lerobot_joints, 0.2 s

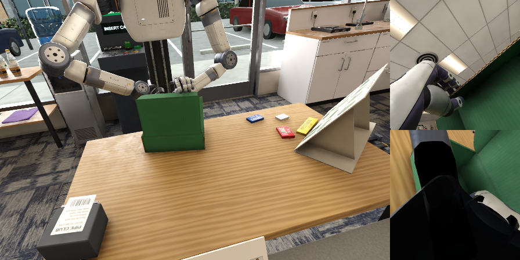R joints 53 35 -120 108 -10 -52 93, 356 -65 18, 3 2 -100, 85 53 4, 28, tips 15 26 124, 21 69 125, 4 69 126, -12 69 121, -27 71 109. L joints 9 22 -74 92 67 79 -64, 432 23 228, 99 -6 -8, -8 2 -100, 8, tips 16 -36 124, 23 -60 128, 4 -58 126, -12 -56 120, -28 -59 109. Torso joints 866. Base. Camera 1178 -124 528, -83 20 -53, 28 96 -7
{"right_j1.pos": 52.8, "right_j2.pos": 34.7, "right_j3.pos": -119.8, "right_j4.pos": 108.4, "right_j5.pos": -9.7, "right_j6.pos": -52.4, "right_j7.pos": 93.1, "right_grip.pos": 29, "right_thumb_x.pos": 15.1, "right_thumb_y.pos": 25.7, "right_thumb_z.pos": 123.9, "right_index_x.pos": 21.0, "right_index_y.pos": 68.5, "right_index_z.pos": 125.5, "right_middle_x.pos": 4.4, "right_middle_y.pos": 68.8, "right_middle_z.pos": 125.5, "right_ring_x.pos": -12.4, "right_ring_y.pos": 69.0, "right_ring_z.pos": 121.4, "right_little_x.pos": -27.1, "right_little_y.pos": 71.2, "right_little_z.pos": 109.2, "left_j1.pos": 8.7, "left_j2.pos": 21.9, "left_j3.pos": -73.7, "left_j4.pos": 91.9, "left_j5.pos": 66.6, "left_j6.pos": 79.4, "left_j7.pos": -64.1, "left_grip.pos": 9, "left_thumb_x.pos": 15.6, "left_thumb_y.pos": -35.9, "left_thumb_z.pos": 124.1, "left_index_x.pos": 23.0, "left_index_y.pos": -60.1, "left_index_z.pos": 127.5, "left_middle_x.pos": 3.5, "left_middle_y.pos": -58.3, "left_middle_z.pos": 125.6, "left_ring_x.pos": -12.4, "left_ring_y.pos": -56.5, "left_ring_z.pos": 120.2, "left_little_x.pos": -27.9, "left_little_y.pos": -58.7, "left_little_z.pos": 108.6, "t1.pos": 865.5, "forward.pos": 0.0, "left.pos": 0.0, "turn_left.pos": 0.0}

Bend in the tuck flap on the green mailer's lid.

{"right_j1.pos": 51.1, "right_j2.pos": 34.5, "right_j3.pos": -119.7, "right_j4.pos": 106.7, "right_j5.pos": -11.9, "right_j6.pos": -51.9, "right_j7.pos": 94.3, "right_grip.pos": 41, "right_thumb_x.pos": 19.2, "right_thumb_y.pos": 13.8, "right_thumb_z.pos": 125.9, "right_index_x.pos": 21.0, "right_index_y.pos": 69.2, "right_index_z.pos": 125.6, "right_middle_x.pos": 4.5, "right_middle_y.pos": 68.8, "right_middle_z.pos": 125.5, "right_ring_x.pos": -12.4, "right_ring_y.pos": 69.6, "right_ring_z.pos": 121.4, "right_little_x.pos": -27.2, "right_little_y.pos": 71.1, "right_little_z.pos": 109.2, "left_j1.pos": 3.6, "left_j2.pos": 26.8, "left_j3.pos": -72.3, "left_j4.pos": 105.9, "left_j5.pos": 73.2, "left_j6.pos": 72.7, "left_j7.pos": -75.6, "left_grip.pos": 25, "left_thumb_x.pos": 15.7, "left_thumb_y.pos": -24.9, "left_thumb_z.pos": 124.1, "left_index_x.pos": 22.0, "left_index_y.pos": -73.4, "left_index_z.pos": 124.9, "left_middle_x.pos": 4.0, "left_middle_y.pos": -70.8, "left_middle_z.pos": 124.6, "left_ring_x.pos": -12.4, "left_ring_y.pos": -65.3, "left_ring_z.pos": 121.1, "left_little_x.pos": -28.0, "left_little_y.pos": -69.2, "left_little_z.pos": 108.6, "t1.pos": 864.6, "forward.pos": 0.0, "left.pos": -0.1, "turn_left.pos": 0.0}
